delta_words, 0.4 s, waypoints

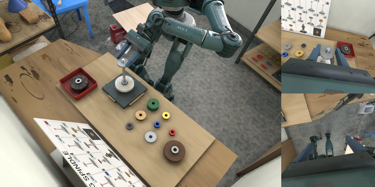R -197 596 977, 0 100 0, -75 0 66, 110. L -53 635 595, -63 50 -59, -69 0 73, 49. Base. Camera 857, 2 83 56, 100 -3 0

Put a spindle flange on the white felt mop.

L down 73 close 9 B500500500
